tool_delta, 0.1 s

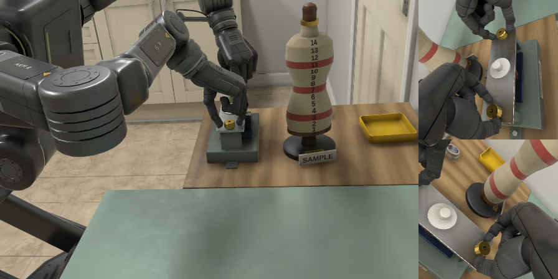R -2 421 841, 0 100 0, 100 0 5, 14, tips 15 27 124, 15 68 126, 7 43 68, -10 40 60, -21 39 54. L 17 420 995, 0 100 0, -39 0 92, 14, tips 14 -26 124, 15 -66 125, 7 -44 64, -10 -42 57, -22 -41 52. Base. Camera 518, -5 48 88, 99 10 0

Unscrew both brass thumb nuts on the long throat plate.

R501501500500500540499t500501500i500497500m500500505r500501504l500500505 L500500501500500540499t501498500i500501500m500501505r500501505l501501504 B500500500
